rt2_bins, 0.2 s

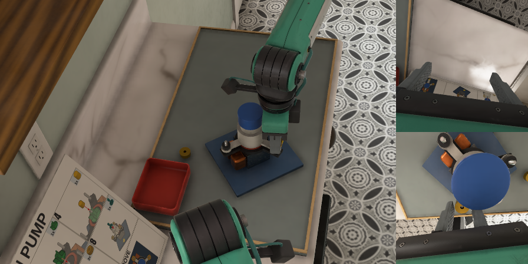R 497 -190 112, 0 0 -100, -4 -100 0, 30. L 574 184 210, 0 0 -100, 0 100 0, 110. Base. Camera 495 464 980, 15 -60 -78, -99 -11 -10

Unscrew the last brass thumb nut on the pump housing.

0 128 128 128 126 128 51 185 128 128 128 128 128 128 0 128 128 128
